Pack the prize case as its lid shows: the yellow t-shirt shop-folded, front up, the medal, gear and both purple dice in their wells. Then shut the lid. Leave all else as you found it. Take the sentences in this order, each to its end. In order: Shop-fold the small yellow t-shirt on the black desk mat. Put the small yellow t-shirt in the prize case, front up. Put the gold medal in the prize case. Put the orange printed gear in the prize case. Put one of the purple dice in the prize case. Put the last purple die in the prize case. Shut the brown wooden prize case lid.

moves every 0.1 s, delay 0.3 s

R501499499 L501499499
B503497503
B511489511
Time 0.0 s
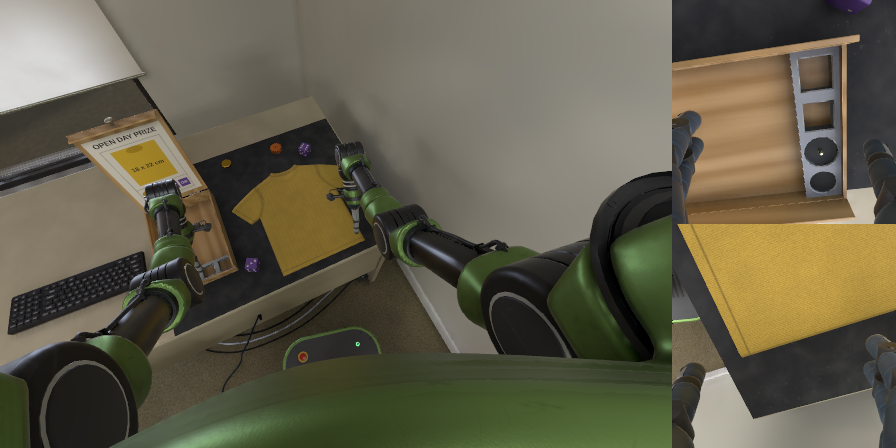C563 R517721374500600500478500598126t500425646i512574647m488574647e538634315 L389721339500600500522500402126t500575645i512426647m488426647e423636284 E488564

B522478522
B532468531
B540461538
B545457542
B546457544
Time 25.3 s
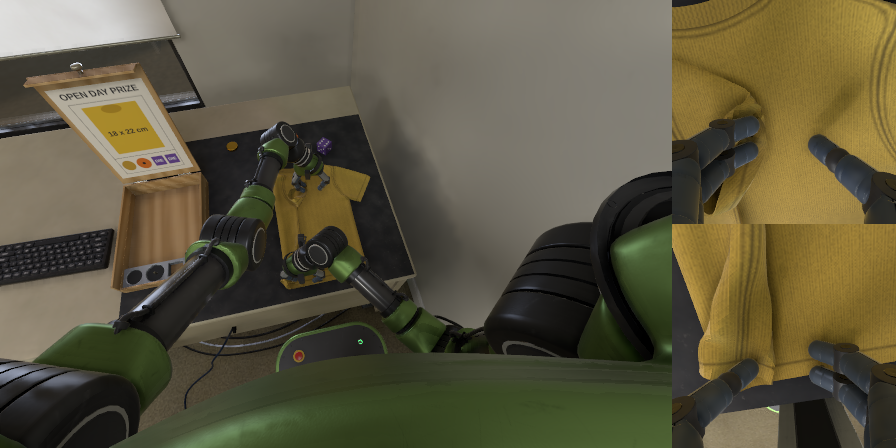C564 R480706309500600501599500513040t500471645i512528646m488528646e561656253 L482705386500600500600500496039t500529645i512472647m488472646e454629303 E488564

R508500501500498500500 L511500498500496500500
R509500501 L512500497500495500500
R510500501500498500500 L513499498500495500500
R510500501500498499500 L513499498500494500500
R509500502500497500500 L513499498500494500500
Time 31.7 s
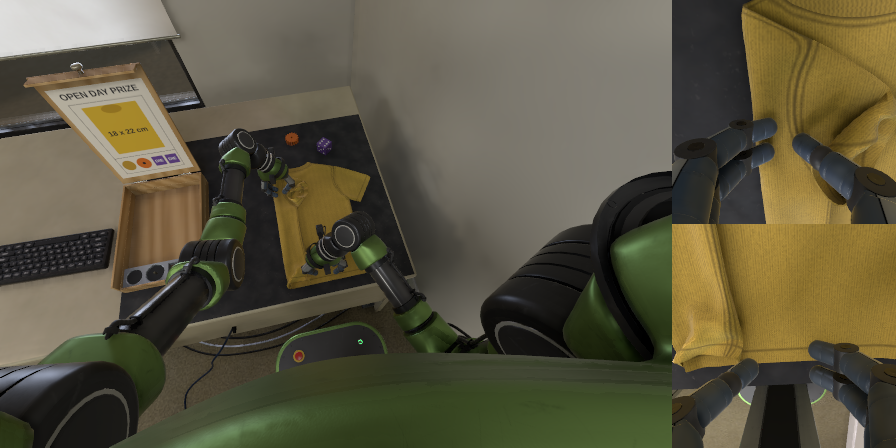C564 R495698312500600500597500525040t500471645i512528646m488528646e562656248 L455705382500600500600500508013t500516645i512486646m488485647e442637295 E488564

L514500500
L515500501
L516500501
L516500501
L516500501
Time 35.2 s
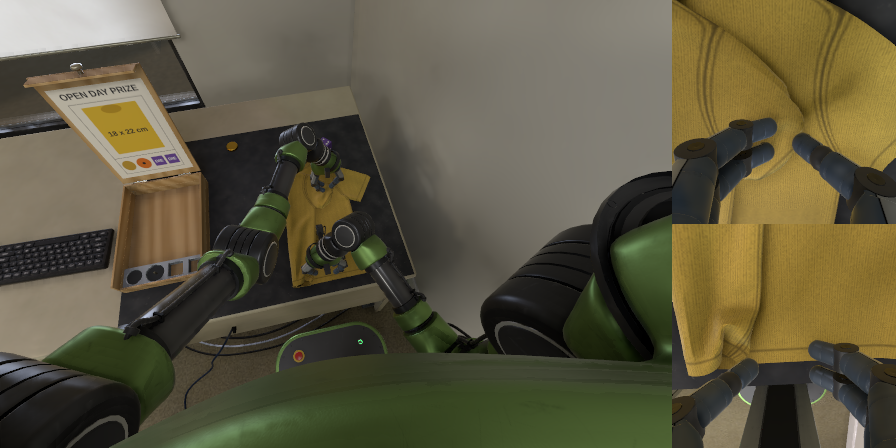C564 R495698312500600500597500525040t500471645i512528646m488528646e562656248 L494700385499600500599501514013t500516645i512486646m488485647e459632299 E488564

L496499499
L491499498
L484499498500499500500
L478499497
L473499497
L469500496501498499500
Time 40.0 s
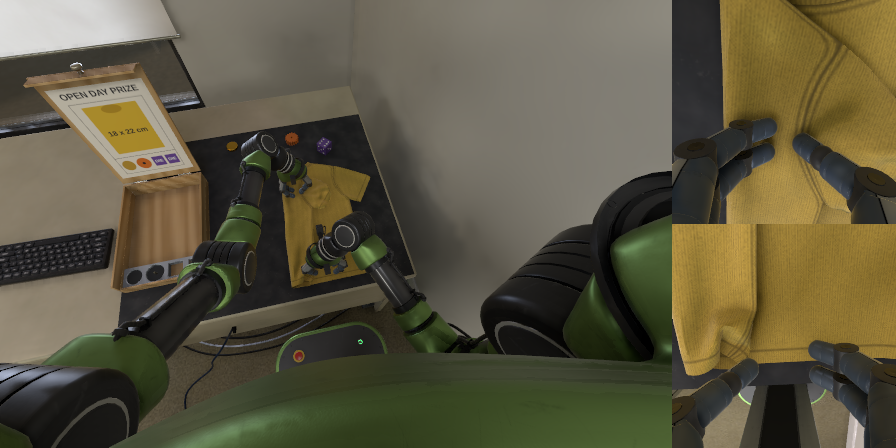C564 R495698312500600500597500525040t500471645i512528646m488528646e562656248 L468707382499600500599500517013t500516645i512486646m488486647e447637294 E488564

hold
L496499499
hold
hold
hold
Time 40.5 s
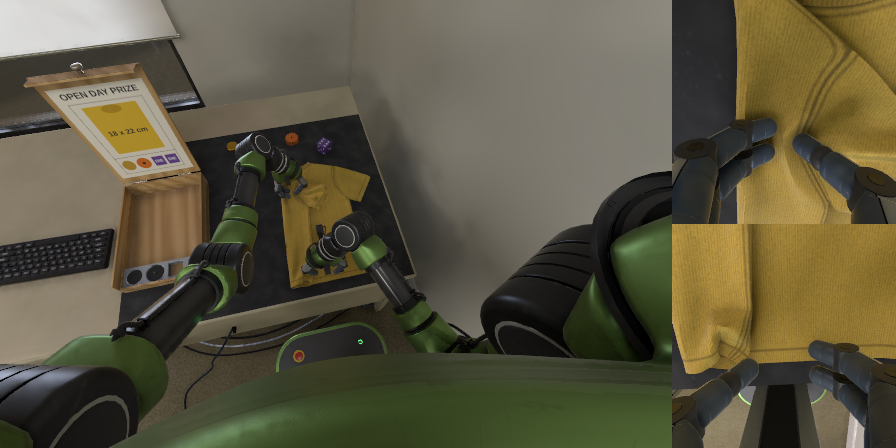C564 R495698312500600500597500525040t500471645i512528646m488528646e562656248 L464707382500600500599500516013t500516645i512486646m488486647e446638293 E488564

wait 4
L499499499
L497499499
L495500498
L494500498
L494500498
L494499498500501499500
L494499498
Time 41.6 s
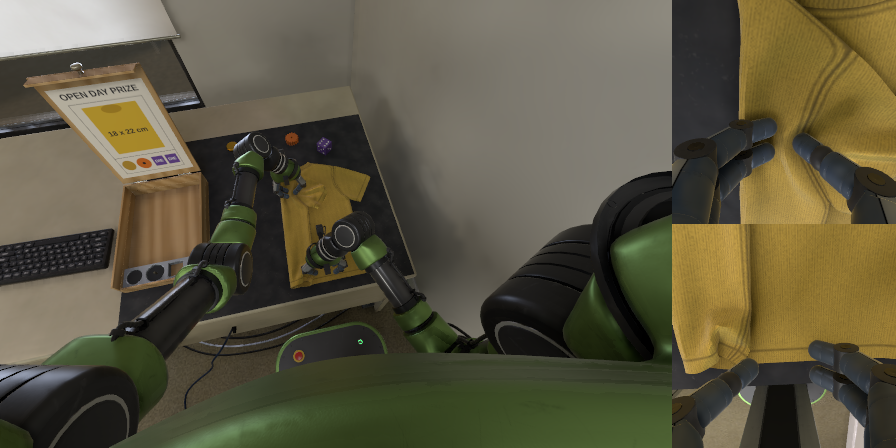C564 R495698312500600500597500525040t500471645i512528646m488528646e562656248 L463706382499600500599501516013t500516645i512486646m488486647e446638293 E488564

L493499498
L493499498
L493500498
L493500498
L493500498
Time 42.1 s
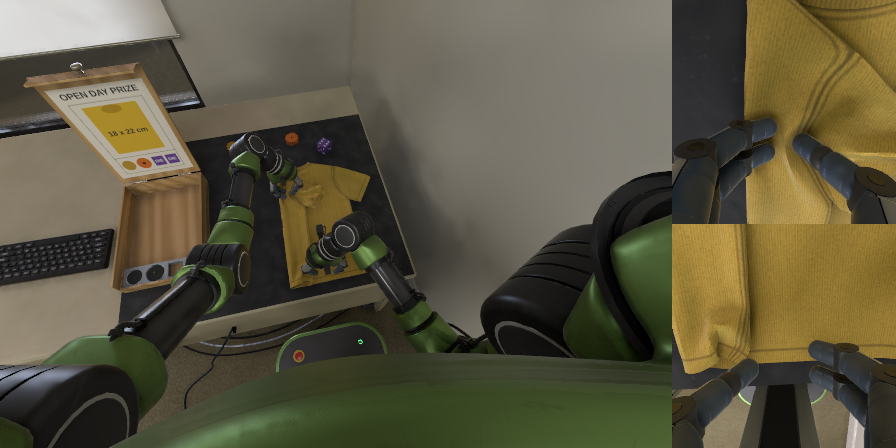C564 R495698312500600500597500525040t500471645i512528646m488528646e562656248 L461706381500600500599500515013t500516645i512486646m488486647e445638293 E488564

L493499498
L493499498
L494499498
L494500498
L493500498
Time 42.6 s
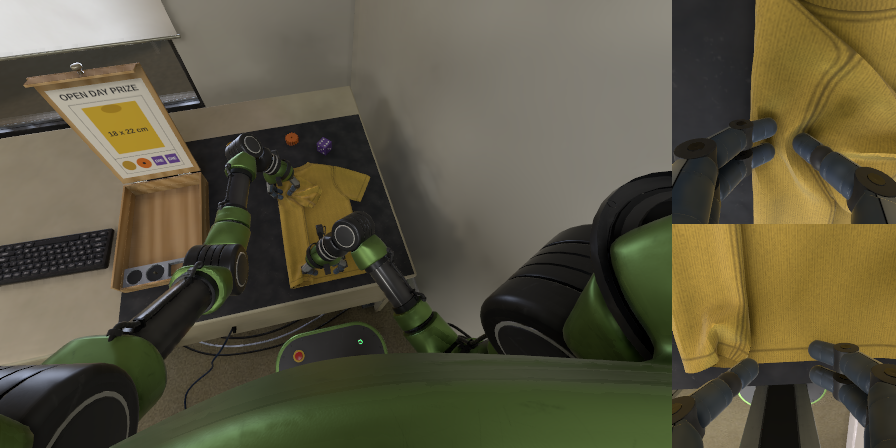C564 R495698312500600500597500525040t500471645i512528646m488528646e562656248 L458707381500600500599500515013t500516645i512486646m488486647e444638293 E488564

L493500498500501500500
L494499498
L495499498
hold
Li500499501
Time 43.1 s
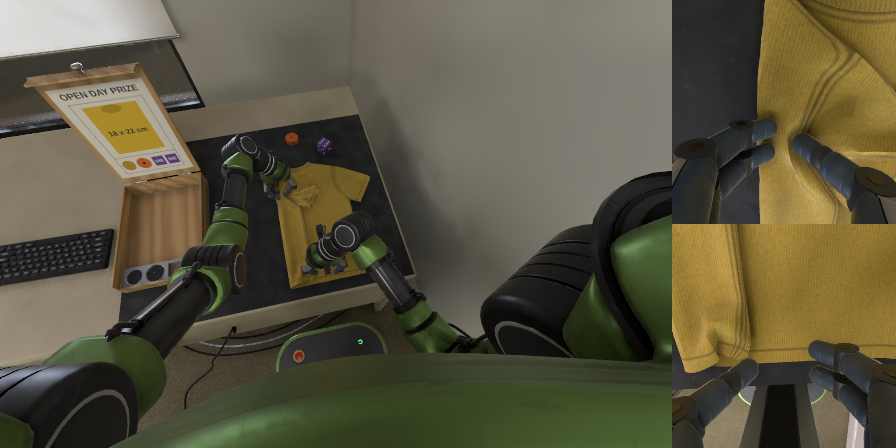C564 R495698312500600500597500525040t500471645i512528646m488528646e562656248 L456707381500600500599500515013t500516645i512486646m488486647e443638292 E488564

hold
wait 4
L498499499i500500499
L497499498
L495499498
L494500497
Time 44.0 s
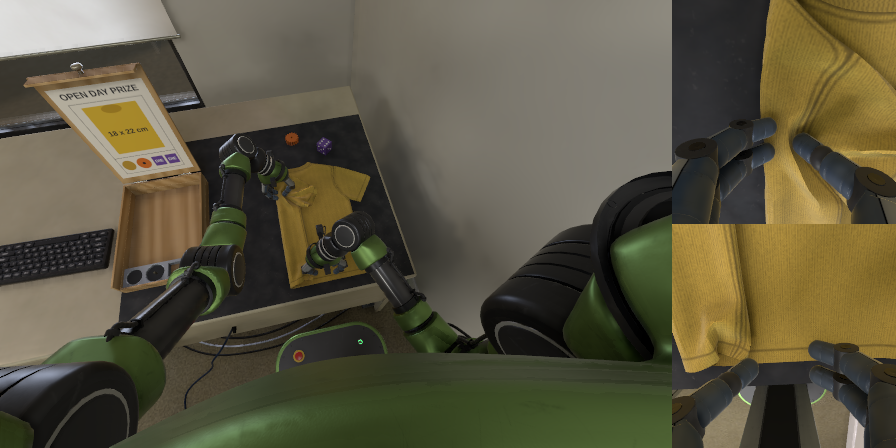C564 R495698312500600500597500525040t500471645i512528646m488528646e562656248 L455706380500600500599500514013t500516645i512485647m488486647e442639292 E488564

L494500497
L494500498
L494499498
hold
L496498499500499501500
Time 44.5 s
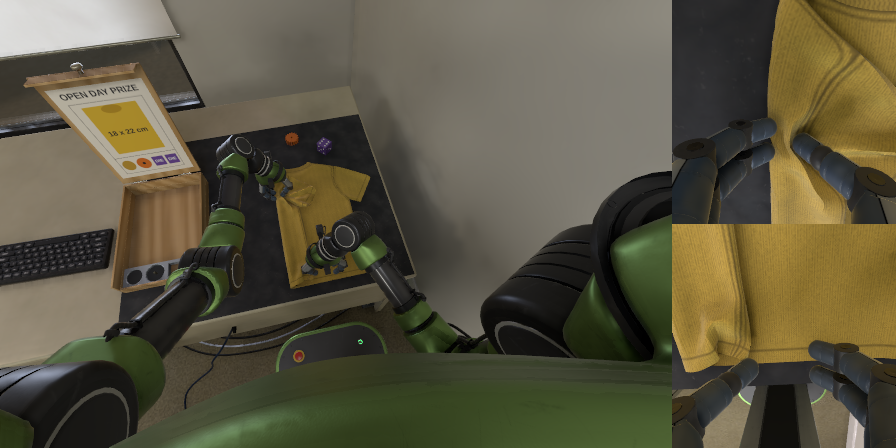C565 R491698308500600500597500525040t500471645i512528646m488528646e559655244 L449706375500600500599500515013t500516645i512486646m488486647e438638288 E488564

L498497499
L498495500
L499492500500499500500
L500489501
L500488501500499500500
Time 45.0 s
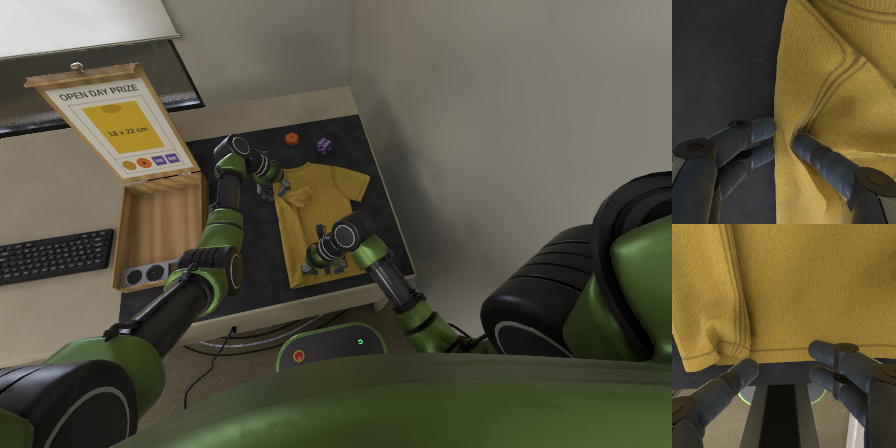C565 R491698308500600500597500525040t500471645i512528646m488528646e559655244 L448706375500600500599500515013t500516645i512486646m488486647e438639287 E488564

L501488502500499500500
L502489503500498500500
L504490505
L506490506
L508490508500498500500
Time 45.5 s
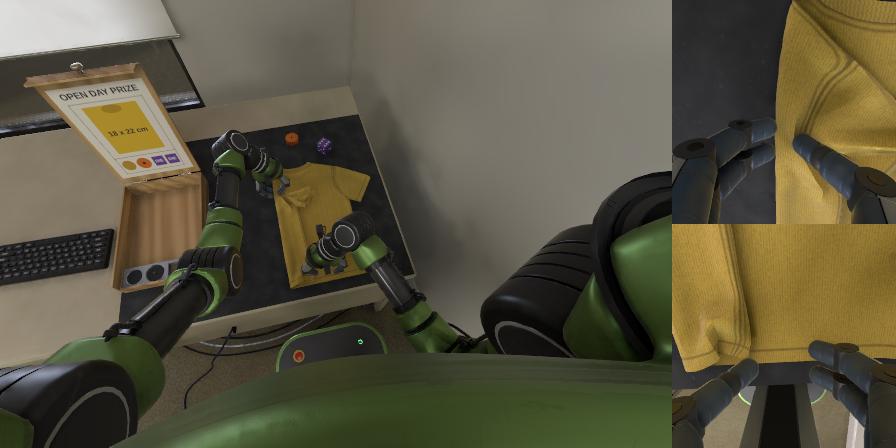C565 R491698308500600500597500525040t500471645i512528646m488528646e559655244 L448702376500600500599500516013t500516645i512486646m488486647e438639287 E488564

L510490509
L512490511
L514490513501499500500
L515491514501499500500
L517491515501498500500
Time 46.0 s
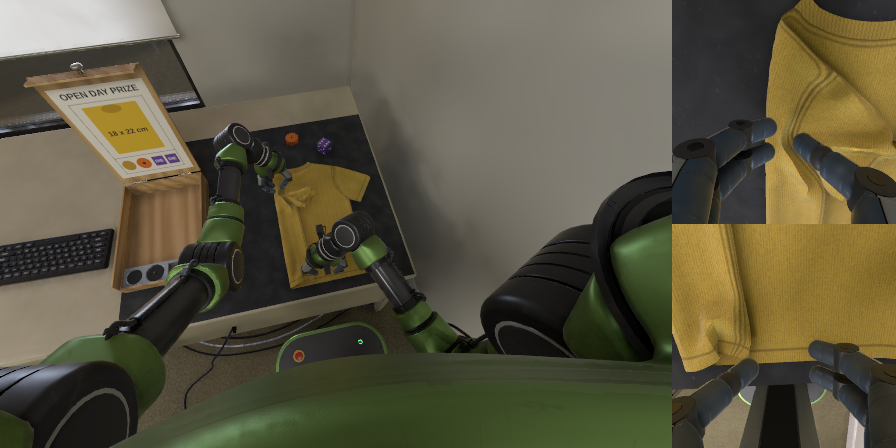C565 R491698308500600500597500525040t500471645i512528646m488528646e559655244 L451698380500600500598500519013t500516645i512486646m488486647e439636290 E488564

L518491516500498500500
L520491517
L518492516500499500500
L515494513500499500500
hold
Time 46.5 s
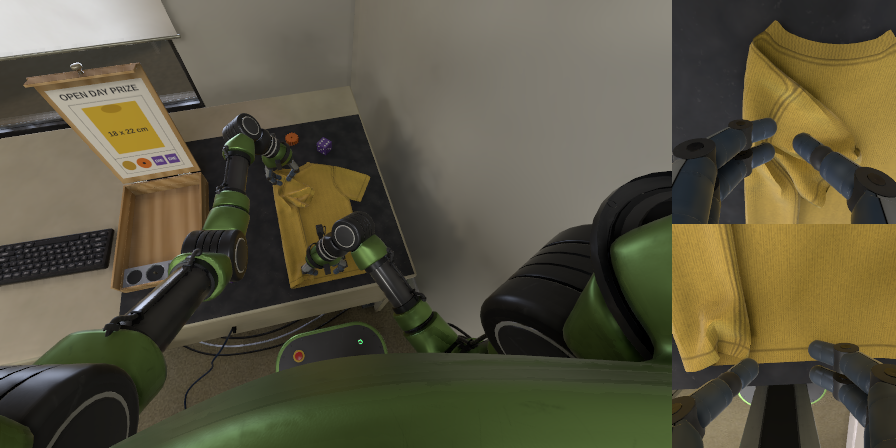C564 R495698312500600500597500525040t500471645i512528646m488528646e562656248 L461696390500600500598500521013t500516645i512486646m488486647e445632300 E488564

L505497503
hold
hold
L500499499
hold
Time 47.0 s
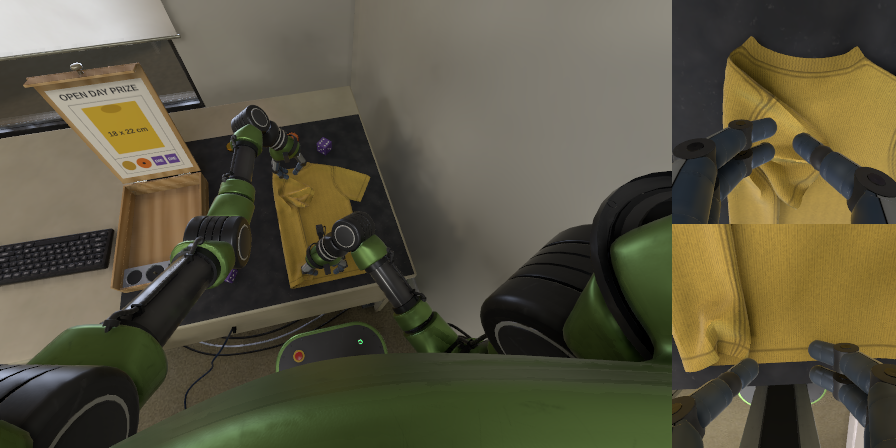C564 R495698312500600500597500525040t500471645i512528646m488528646e562656248 L464694393500600500598500521013t500516645i512486646m488486647e446629304 E488564

hold
L501501498
L501505495
L503510492500501500500
L504514490
L504515490501502500500
L503516491501502500500
L503516493
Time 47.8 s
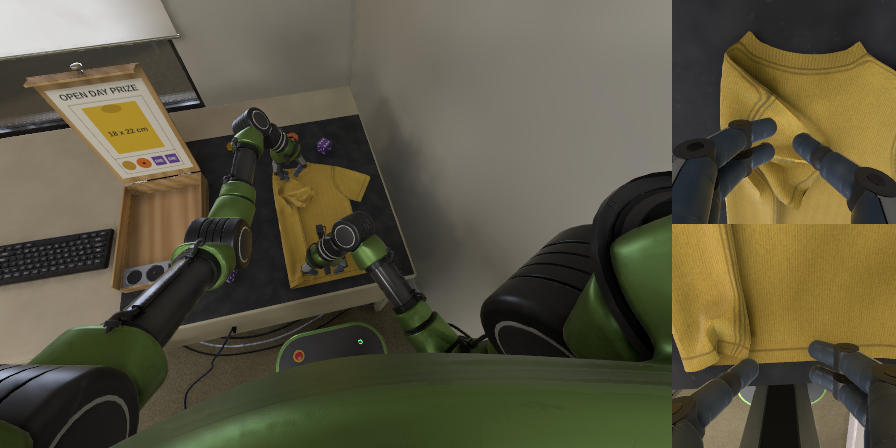C564 R495698312500600500597500525040t500471645i512528646m488528646e562656248 L465696392500600500598500521013t500516645i512486646m488486647e446629303 E488564

L502516494500502500500
L501515496
L501513498
L500510499
L501508499
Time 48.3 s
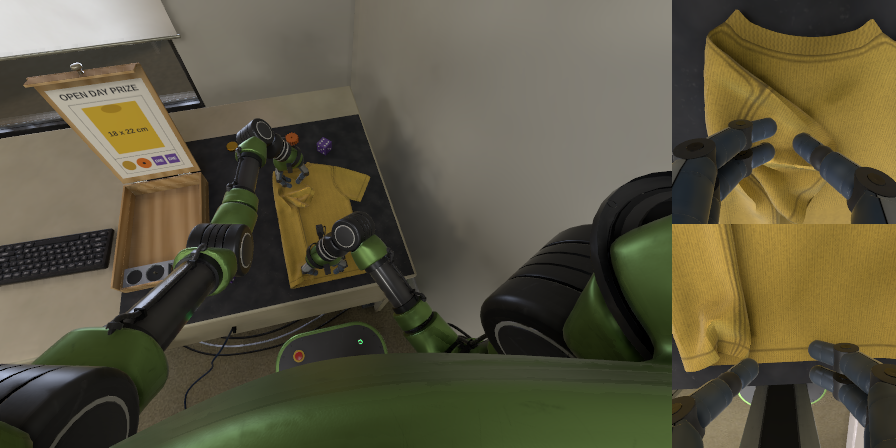C564 R495698312500600500597500525040t500471645i512528646m488528646e562656248 L466703390500600500598500519013t500516645i512486646m488486647e447631301 E488564

L501505500
L503502501
L504500503
L504499503
L504499504
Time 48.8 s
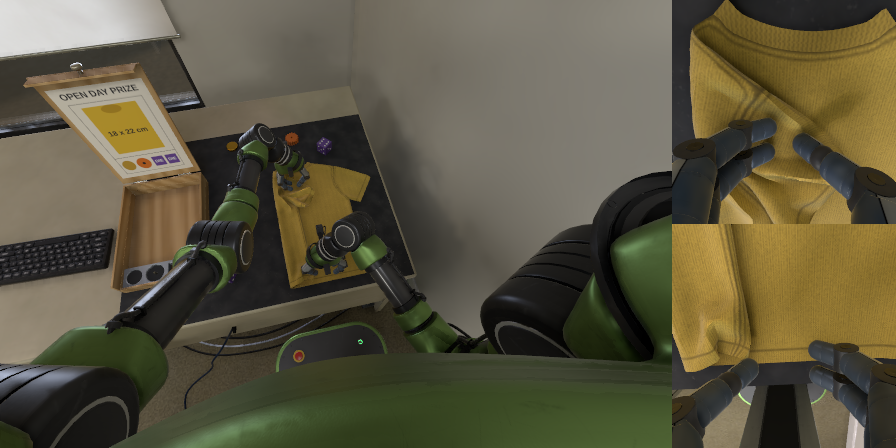C564 R495698312500600500597500525040t500471645i512528646m488528646e562656248 L466706390500600500598500518013t500516645i512486646m488486647e447630302 E488564

L504499503
L504499503
L505499504
L505499504
L505499504
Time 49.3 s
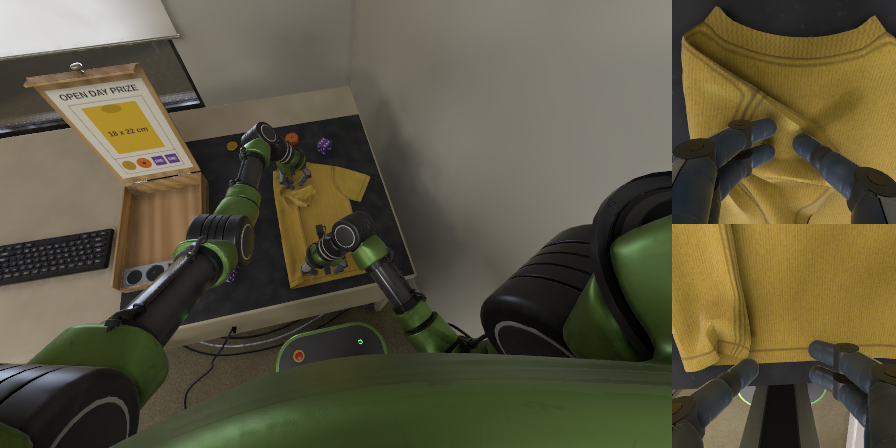C564 R495698312500600500597500525040t500471645i512528646m488528646e562656248 L468706391500600500598500518013t500516645i512486646m488486647e448628304 E488564

L504499503
L504499503
hold
hold
hold
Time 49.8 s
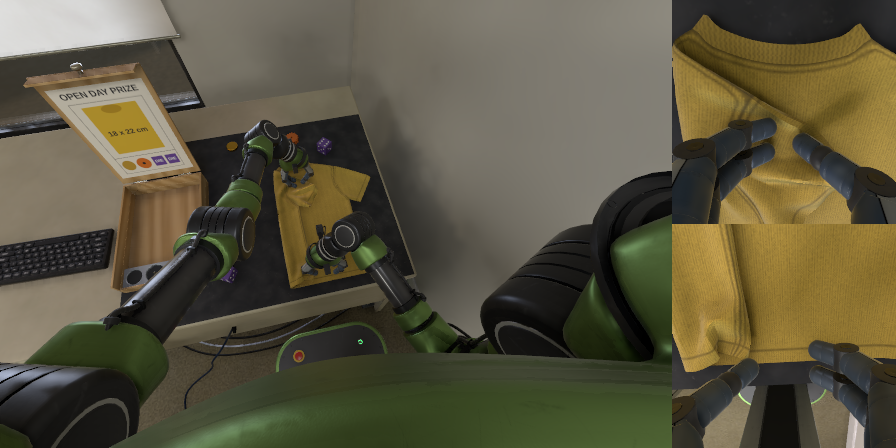C564 R495698312500600500597500525040t500471645i512528646m488528646e562656248 L470706393500600500598500518013t500516645i512486646m488486647e449625307 E488564

L500499499
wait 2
R501499499t500505500i500495500m500496500 L500497499t500505501i500495501m500495500
R503498500 L500494499t500506501
R505496500m500496500 L500491498t500506501
R507495501t500504500i500495500m500496500 L501489497t500503500i500498500
R509494501500501500500t500504500i500495500m500496500 L502486497t500500499
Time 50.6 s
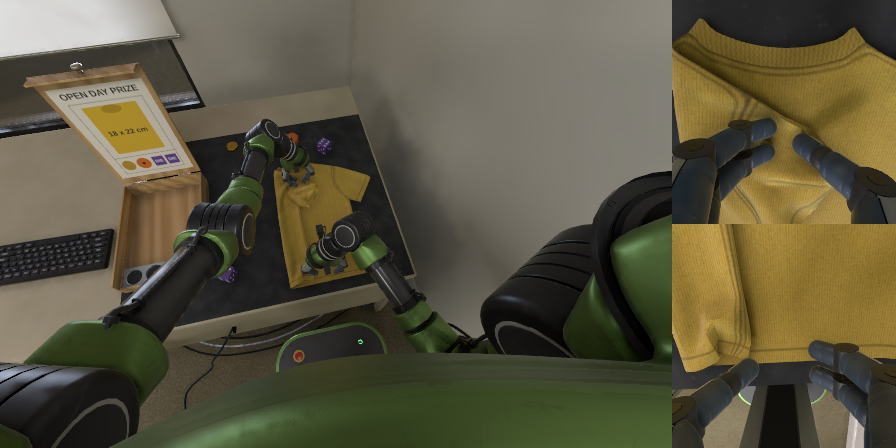C564 R495698312500600500597500525037t500473645i512526646m488527646e562656248 L470706394500600500598500518016t500517646i512484646m488484647e449624308 E488564

R511493501t500504500m500496500 L504483497
R512491501i500499500m500499500 L506481497
R514490502t500508498i500494499m500494499 L508480497500501499500
R515489502t500501500i500499500m500499500 L511480496500502499500
R516489502t500505498i500495499m500495499 L513480496500503500500
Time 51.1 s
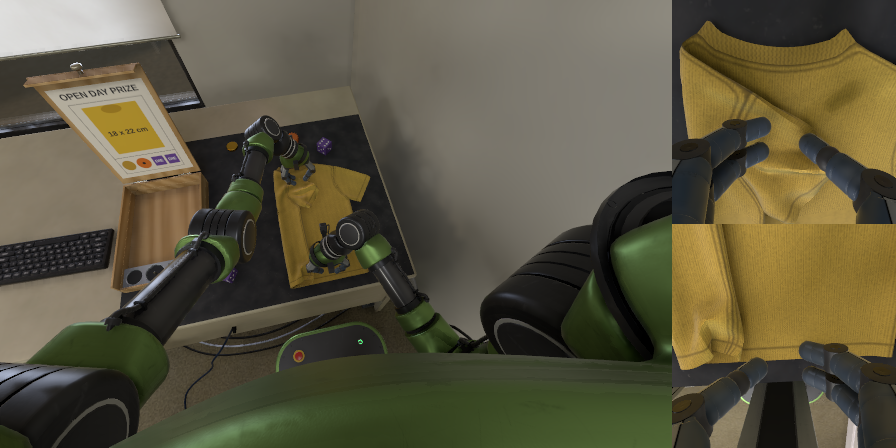C564 R497697312500600500597500525025t500478645i512520646m488521646e563656247 L471702393500600500598500518022t500521645i512481647m488481647e449627306 E488564

R516489502500501500500t500497501i500502500m500501500 L517481496500503500500
R517488502m500501501 L520481496500504500500
R517488502i500503501 L523482496500504500500
R517488503 L526482496500504500500
R516488503 L529482496500504500500
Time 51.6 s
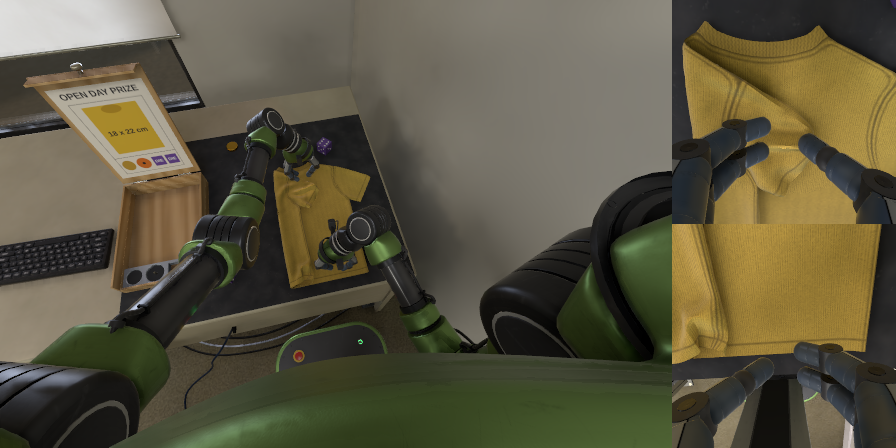C564 R503693313500600500597500524017t500483644i512516646m488517646e562655245 L475695392500600500599500516022t500520645i512481647m488481647e451629303 E488564

R516489503500501500500 L532483496500503500500
R516488502 L536483496500503500500
R516489502 L539484496500504500500
R516488502501501499500 L542485496500504500500
R516488502 L545486496500504500500
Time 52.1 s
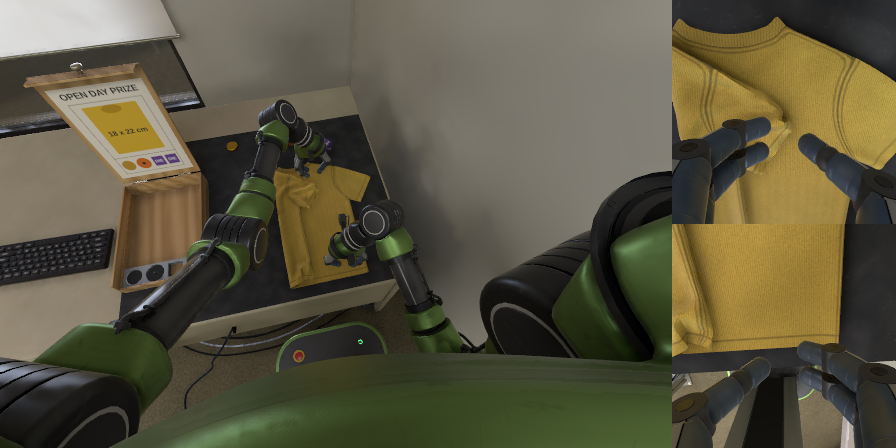C564 R509688315500600500597500523022t500480645i512519647m488519647e561655243 L485689391500600500599500511022t500520645i512481647m488481647e455628303 E488564

R516488502 L548487495500504500500
R516489502 L550488495
R515490502500501500500 L548489496500503499500
R513491502 L546491496500503499500
R511492502 L541492497500503499500
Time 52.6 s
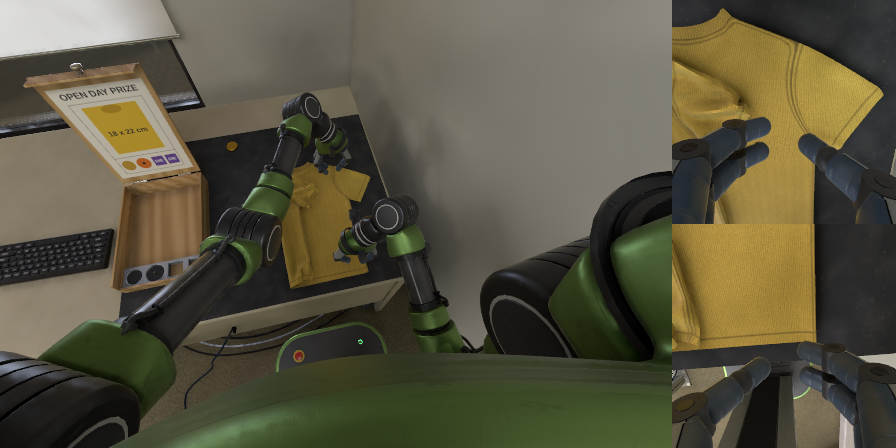C564 R515684316500600500597500522022t500480645i512519647m488519647e560655242 L501683390500600500600500506022t500520645i512481647m488481647e462625305 E488564

R509493501 L535494497
R507494501 L528495497500502500500
R505495500 L522496497
L514497498
R501498499 L507498498
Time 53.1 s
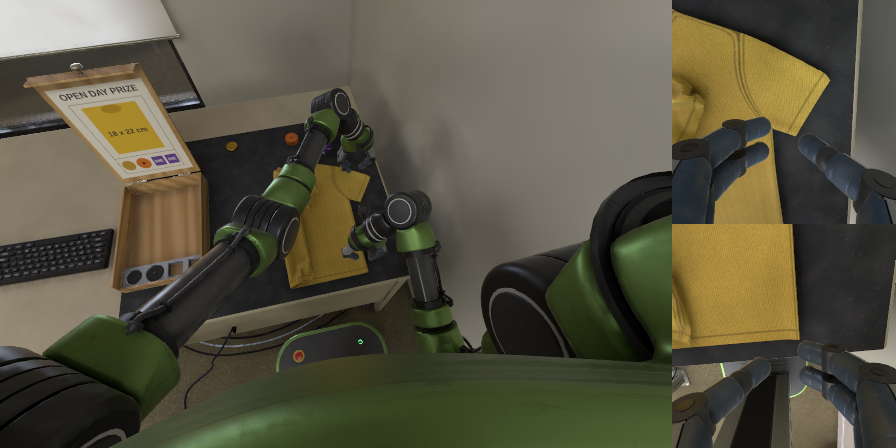C564 R521681317500600500598500521022t500480645i512519647m488519647e558655242 L519680389500600500600500502022t500520645i512481647m488481647e472618308 E488564

hold
hold
hold
hold
R500502499 L499501499
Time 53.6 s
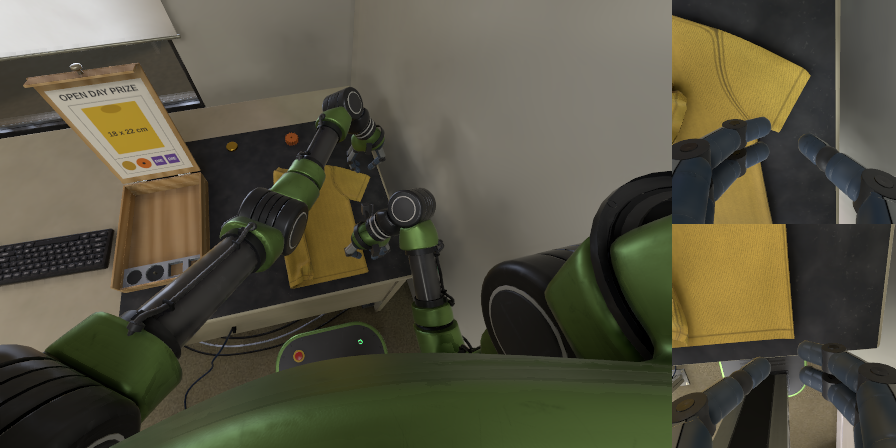C564 R522680317500600500598500521022t500480645i512519647m488519647e557655243 L524679389500600500600500501022t500520645i512481647m488481647e474616308 E488564

R500508499e500508501 L499507499e500508500
R500517499e500518501 L499516499e500517500
R499526499e500526501 L499526498e500526500
R499533499e500529500 L499533499e500528501
R499535499e500530499 L499535499e500528501
R499533499e500530500 L500532499e500528501
R499530499e500530501 L500530498e500529501
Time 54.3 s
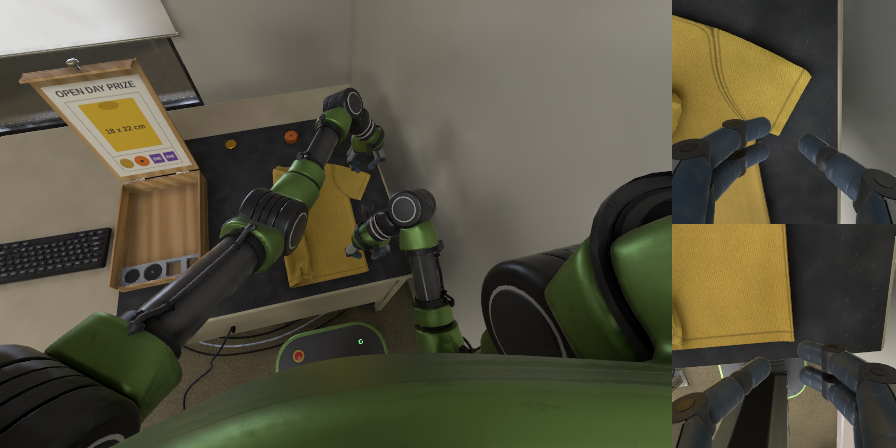C564 R526677315500600500598500521022t500480645i512519647m488519647e561652240 L528676387500600500600500501022t500520645i512481647m488481647e478613306 E488564

R499526499e499530502 L500526499e500530500
R500520499e499529504 L499521499e500528500
R500512499 L499512499
hold
hold
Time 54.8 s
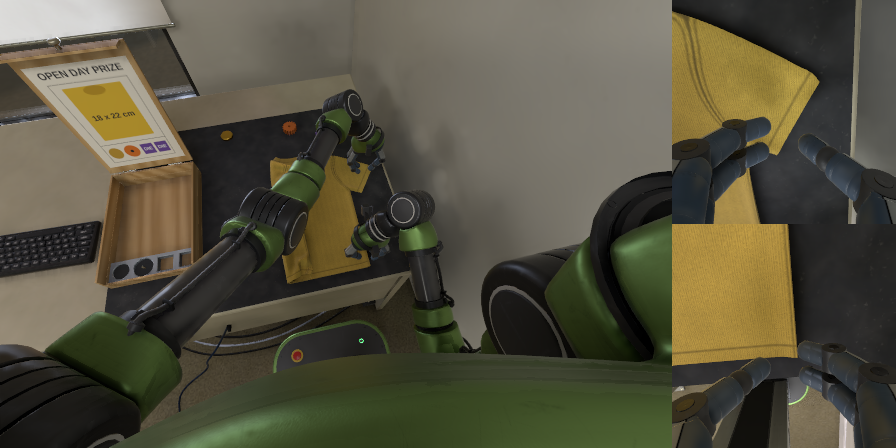C563 R516679319500600500598500522022t500480645i512519647m488519647e551655244 L517679390500600500600500502022t500520645i512481647m488481647e468615310 E488564

hold
R499502499 L499501499
R498504499 L499504499501501500500
R498507498 L498506500
R497509498 L498509500501502500500
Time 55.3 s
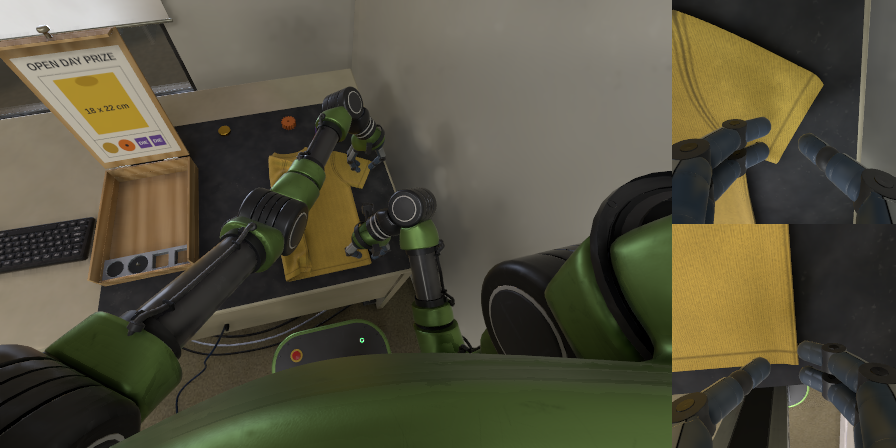C564 R519676314500600500598500521022t500480645i512519647m488519647e554652239 L520676385500600500600500501022t500520645i512481647m488481647e471613305 E488564

R497510497 L497510500
R497511498 L497511500500502500500
R497511498 L497511500
R497511498 L497511500500502500500
R498510498 L498510500
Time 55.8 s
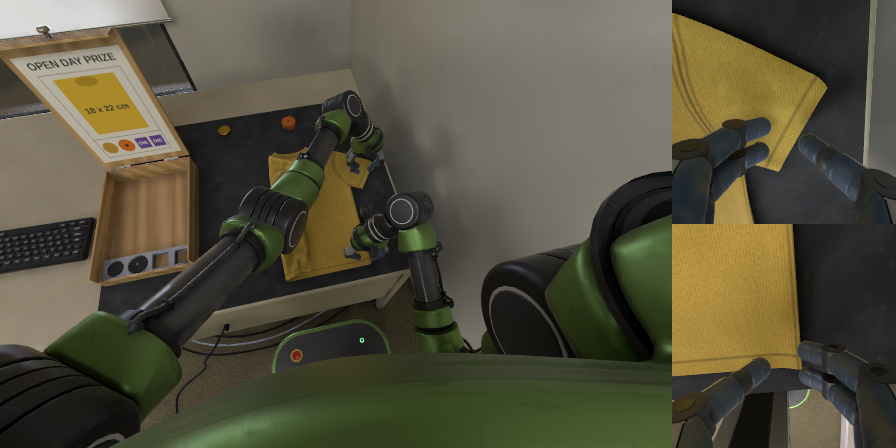C564 R518680314500600500598500521022t500480645i512519647m488519647e554652238 L520680386500600501600500499022t500520645i512481647m488481647e471612306 E488564

R498508498 L498507500
hold
L499502499
hold
hold
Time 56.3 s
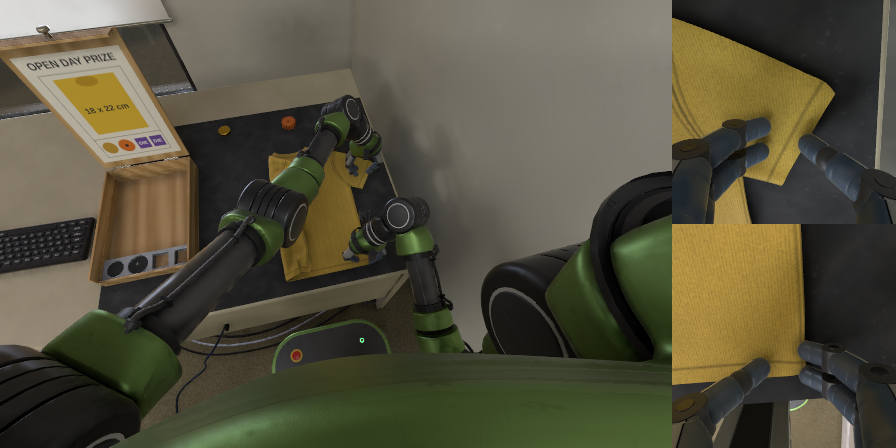C564 R517683313500600500598500521022t500480645i512519647m488519647e555652237 L519683386500600500600500497022t500520645i512481647m488481647e471610307 E488564

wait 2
R499500499 L499500498
R499501499 L499501498
R499502499 L499502498
R500503499 L499503499
R500503499 L499504499
R500503499
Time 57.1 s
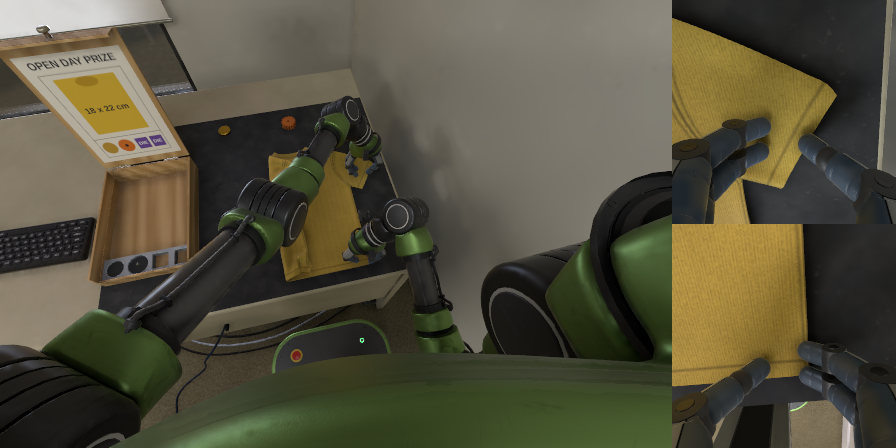C564 R517684313500600500598500521022t500480645i512519647m488519647e555652236 L519684386500600500600500497022t500520645i512481647m488481647e471609308 E488564

L499503498t500500501
hold
L499502498
hold
Rt500499501
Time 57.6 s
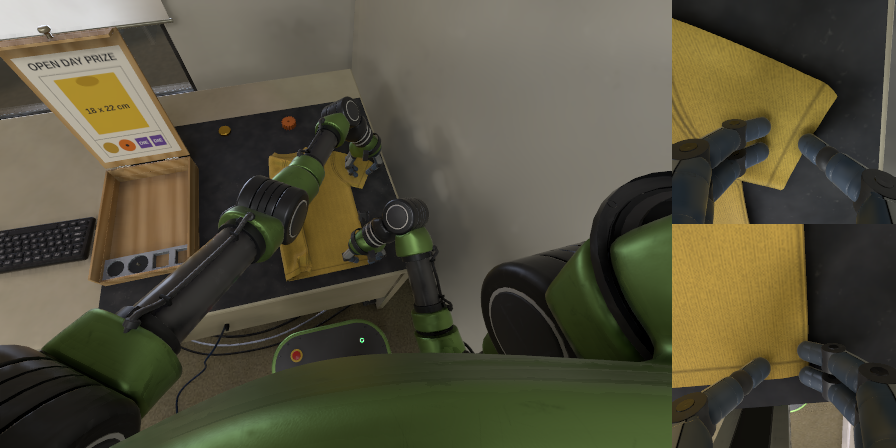C563 R518686317500600500598500521022t500480645i512519647m488519647e556653240 L520686390500600501600500497022t500520645i512481647m488481647e472610312 E488564

R499502499m500499500 L499502499500500500500m500501500
hold
Ri500499500
hold
R500502499
Li500501500
hold
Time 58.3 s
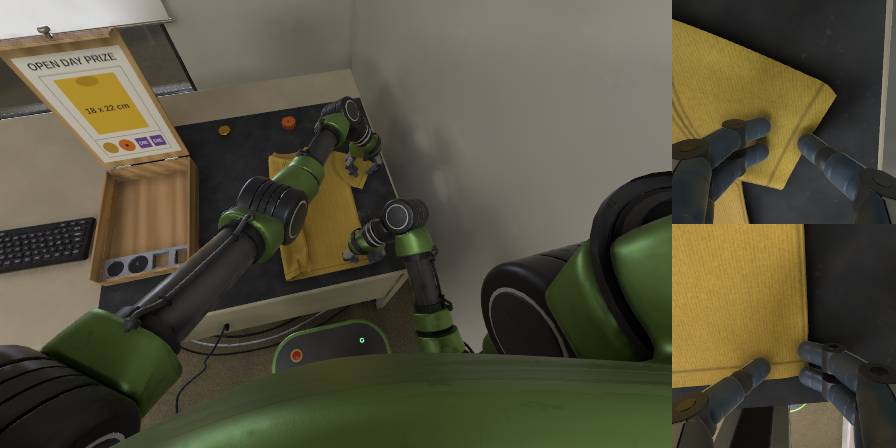C563 R518686317500600500598500521022t500480646i512519647m488519647e556653240 L520686390500600501600500497021t500520646i512481647m488481647e472610312 E488564

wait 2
R499502499t500501500i500498500 Lt500499500i500501500m500501500
R498502499t500505499i500496499m500496499 L497502498t500495499i500504499m500504499
R497502498t500509497i500493498m500493498 Lt500491497i500507498m500507498
R496502498t500514495i500490497m500489497 L495502498t500486495i500511497m500511497
R496501498t500514494i500489496m500489496 L495502499t500487495i500510497m500510497
R496501498t500510496i500491497m500490497 L495501499t500490496i500509497m500509497
R496500498t500506498i500493498m500493498 L496501499t500494498i500506498m500506498
R496501498 L496501498t500496499i500505499m500505499
